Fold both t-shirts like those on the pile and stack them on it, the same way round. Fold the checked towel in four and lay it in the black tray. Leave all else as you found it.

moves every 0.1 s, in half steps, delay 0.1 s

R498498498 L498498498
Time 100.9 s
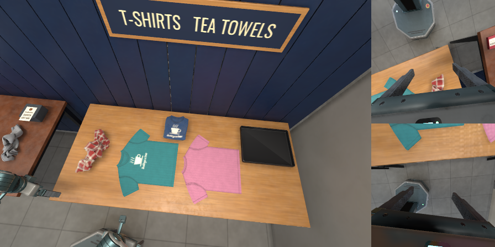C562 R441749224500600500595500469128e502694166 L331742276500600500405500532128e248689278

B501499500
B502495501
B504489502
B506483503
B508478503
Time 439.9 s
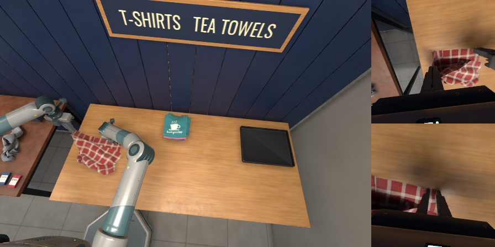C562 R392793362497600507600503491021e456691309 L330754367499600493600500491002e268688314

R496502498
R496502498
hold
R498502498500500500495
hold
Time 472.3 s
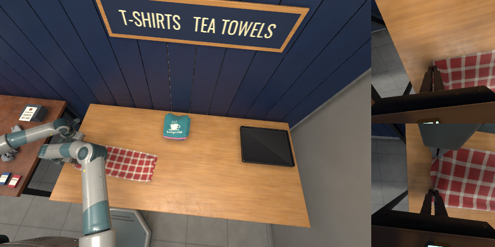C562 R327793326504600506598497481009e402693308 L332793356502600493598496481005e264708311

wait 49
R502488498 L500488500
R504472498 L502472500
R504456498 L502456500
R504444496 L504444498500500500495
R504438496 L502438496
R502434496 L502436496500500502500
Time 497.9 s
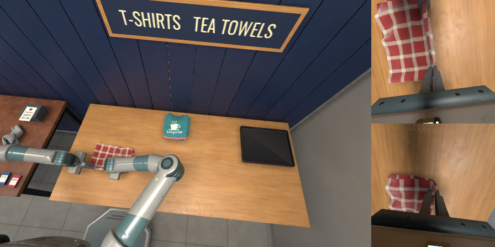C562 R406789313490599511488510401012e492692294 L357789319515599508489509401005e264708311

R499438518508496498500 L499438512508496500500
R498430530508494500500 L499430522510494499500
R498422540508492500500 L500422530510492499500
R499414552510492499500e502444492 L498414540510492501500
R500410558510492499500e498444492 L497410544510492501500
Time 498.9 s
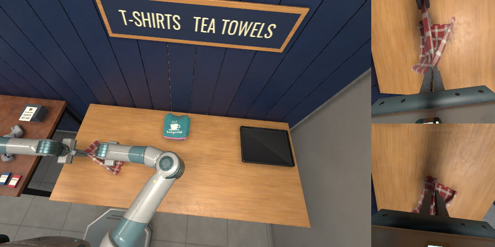C562 R406760330490597522497521402012e491672291 L357760332515597520496521402005e262691311

R491420555510488501500e490466497 L492420537510488501500
R489422553510488501500 L490424535510486501500
R489424553510488501500 L488424533510486501500
R487428553508488502500 L486426531510486501500
R483426553508486502500 L484426531510486501500e498456492
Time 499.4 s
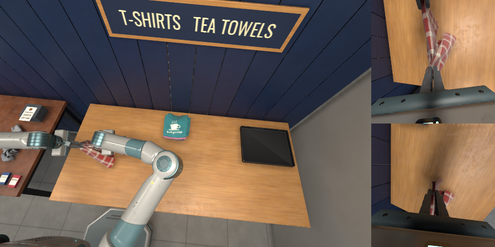C562 R404744342488596527504528404012e489665290 L355744340512595527504527404005e262681311

R479428553508486502500 L482428531508486502500
R477428551510486501500 L482428529508486502500
R477430551510488501500 L480430527508486502500
R475432552510488501500 L480432527510486501500
R473434552510488499500 L478434527510486501500
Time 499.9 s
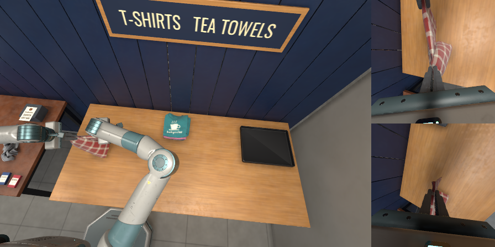C562 R400728354484594531514534407012e484660291 L351728347508594534514533407004e262672308

R473438550510488499500 L478438525508488502500
R480454535e473486510 L483454517506492500500
R489474519504494502500e484492505 L491472509504496500500
hold
hold
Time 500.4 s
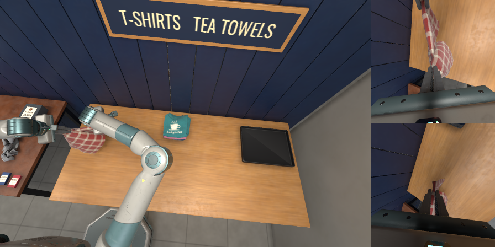C562 R395719362482592534520538409012e480657293 L347719351506592539520537409004e261668307

hold
hold
hold
hold
L502500496
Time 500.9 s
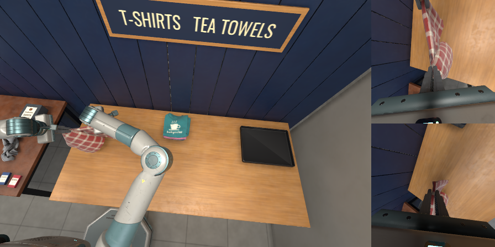C562 R395719362481592535520538410012e480657293 L347719351506592539520537409004e261668307

hold
hold
L502498498
hold
hold
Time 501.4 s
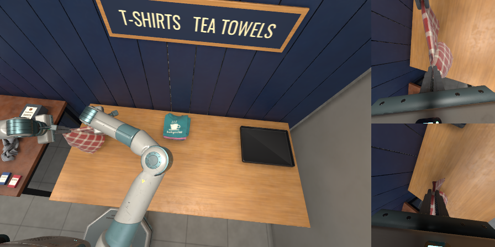C562 R396719362481592535520538410012e480657293 L348719351506592539520537409004e261668307

hold
hold
hold
hold
hold
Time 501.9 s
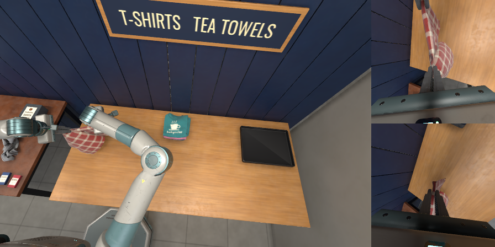C562 R396719362481592535520538410012e480657293 L348719351506592539520537409004e261668307

hold
hold
hold
hold
hold
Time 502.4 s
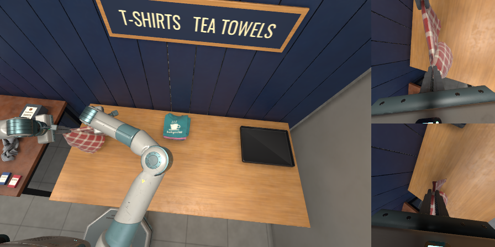C562 R396719362481592535520538410012e480657293 L348719351506592539520537409004e261668307

hold
hold
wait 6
R505490522502506500500 L502490534502504500500
R509484548504510500500 L504482570504510500500e517502509
R510480566506514500500 L506480598506512500500e521504513
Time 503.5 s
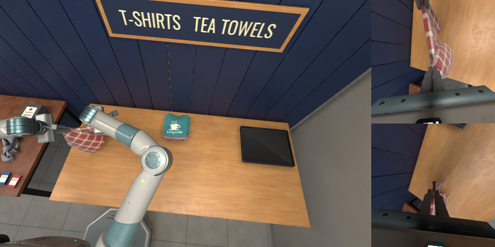C562 R396718365482592536518539410012e479657293 L348718355506592539518538409004e262668307

R510482568506514500500 L508482604508514500500
R510484562508516500500 L506484598508516502500
R509484552508516500500 L505484588508516502500
R509488544508516502500 L505486576508516502500
R508490538508516502500 L506490566510516499500
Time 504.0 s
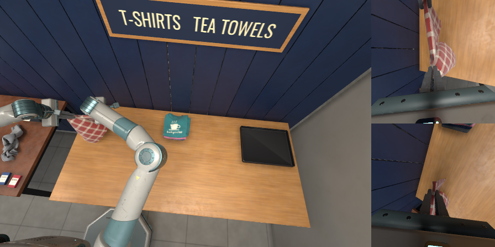C562 R398715377486590541508542410012e473656296 L349715375510590542508541409004e267669310

R506492530508516502500 L505492556510516499500
R503494524508516500500 L503494544508516500500
R503496516508516500500 L502496532508514500500
R502498508506514500500 L501498520508514500500
R502506498504512500500 L500506508506512500500
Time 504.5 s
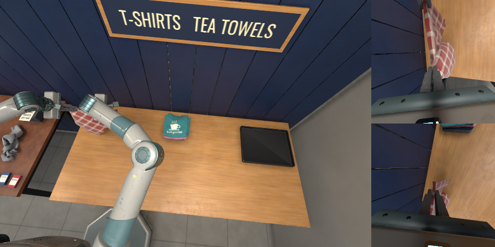C562 R399714383491588546498546411012e471656297 L350714384515588545499546411004e267671311

R501516490502510500500 L500516498504510500500
R499532482 L499532490502508500500
R498546474500506500500 L499546484500506500500
R498556468500506500500 L499556480500506500500
R500562464500506500500 L501560478500506500500
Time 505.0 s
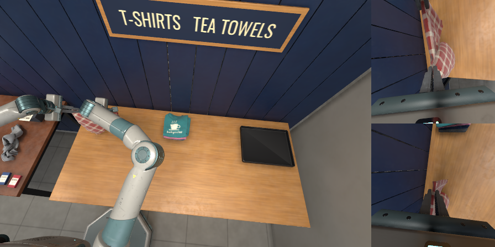C562 R398721380493588548494547412012e472657297 L349721383518587545494547412004e264676311

R500564464 L500562474
R498564462498502500500e508524506 L498564470498502500500e486528497
R498566460496502502500e506524506 L498566466
R495568458 L498570460496500500500
R497572456496500500500 L495572454496502500500
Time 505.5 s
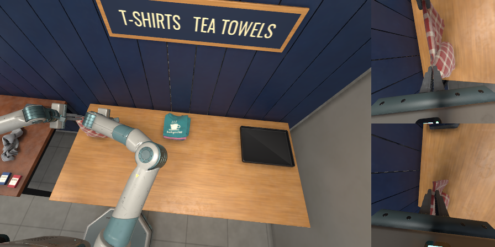C562 R398733373494588547491547412012e474661297 L349733378518588544492546412004e261680310

R497574454496500500500 L495572452496500500500
R497572452 L495572450496500502500
R495570450496500500500 L497570448496500502500
R497566446496500500500 L497566444496500502500
R494562442494500500500 L496562440494500500500
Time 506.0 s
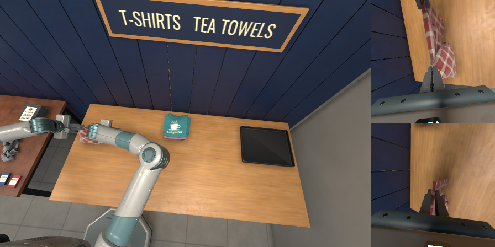C562 R397748364494589545491544411012e476667298 L348748369518589542492544411004e258688308

R494558438494500500500 L494558438494500500500
R494556434494500500500e506524504 L494556434492502500500
R494556430494500500500 L494556432
R494556428492500500500 L494554430494500500500
R494556428492500500500 L496554428494500500500e485522491
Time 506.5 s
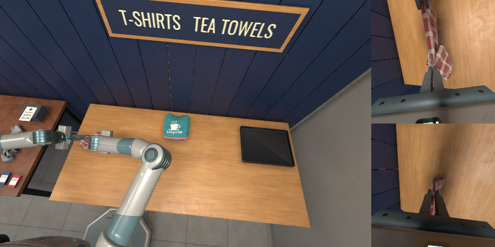C562 R396760352494591542491541409012e477672299 L347760356518591538491540409004e254694306

R494554430492500500500 L494554428492500500500e492522493
R496554432 L494556430
R496556432494500500500 L494556432492500500500
R496556434494500500500 L494556434492500500500
R494556434492500500500 L496554434
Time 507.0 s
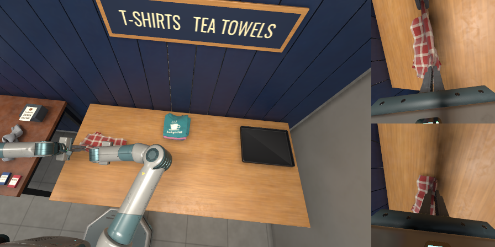C562 R394773337494593537491536407012e477680301 L345773342518592534491536407004e250701304

R494554434e494538508 L496554434494500502500
R494554434494500502500e494538506 L496554434494500502500
R494554434494498502500 L494554436494500502500
R496554438 L494554438494500500500
R497538456496500500500 L495536456496500500500
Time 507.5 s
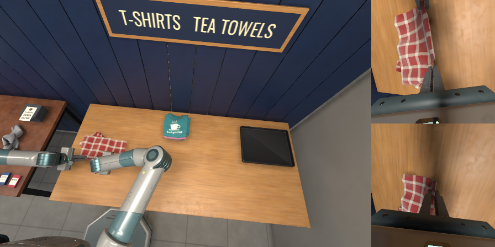C562 R393784325492594533491532406012e477688302 L344785329517594530491532406004e249708302

R498520474 L498520474
hold
R502500496498500500500
hold
hold
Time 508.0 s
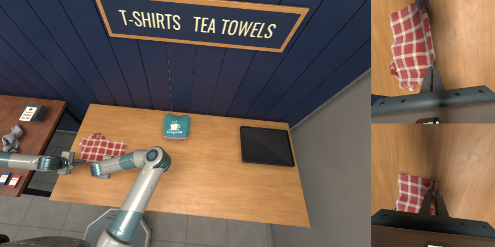C562 R393787321493595532491531405012e476691302 L344787326517594529491531405004e249710302

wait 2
R500498498
R500498498502500500507 L500498498500500500510
L500498498500500500506
R500498498502500500505
R502498498500500500500 L502498498500500500497
